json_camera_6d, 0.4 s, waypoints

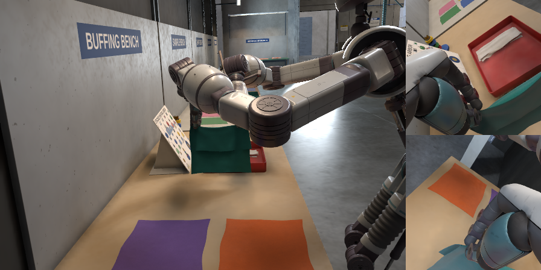R 159 -48 1450, 6 97 25, -10 25 -96, 0, tips 21 51 152, 30 67 154, 6 65 153. L -29 -44 1469, 5 97 24, -10 25 -96, 0, tips 22 -51 151, 30 -69 154, 6 -66 152. Base. Camera 586, -5 -97 -24
{"right": {"position": [0.159, -0.048, 1.450], "rotation": [0.993, -0.029, -0.112, -0.102, 0.251, -0.963], "gripper": 0.000, "thumb": [0.021, 0.051, 0.152], "index": [0.030, 0.067, 0.154], "middle": [0.006, 0.065, 0.153]}, "left": {"position": [-0.029, -0.044, 1.469], "rotation": [0.994, -0.019, -0.109, -0.101, 0.248, -0.964], "gripper": 0.000, "thumb": [0.022, -0.051, 0.151], "index": [0.030, -0.069, 0.154], "middle": [0.006, -0.066, 0.152]}, "base": [0.000, 0.000, 0.000]}

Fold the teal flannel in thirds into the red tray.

{"right": {"position": [0.188, -0.058, 1.467], "rotation": [0.993, -0.034, -0.113, -0.101, 0.253, -0.962], "gripper": 0.000, "thumb": [0.023, 0.065, 0.147], "index": [0.029, 0.057, 0.150], "middle": [0.006, 0.064, 0.152]}, "left": {"position": [0.001, -0.054, 1.484], "rotation": [0.994, -0.022, -0.110, -0.101, 0.250, -0.963], "gripper": 0.000, "thumb": [0.023, -0.064, 0.147], "index": [0.029, -0.060, 0.151], "middle": [0.006, -0.066, 0.152]}, "base": [0.000, 0.000, 0.000]}
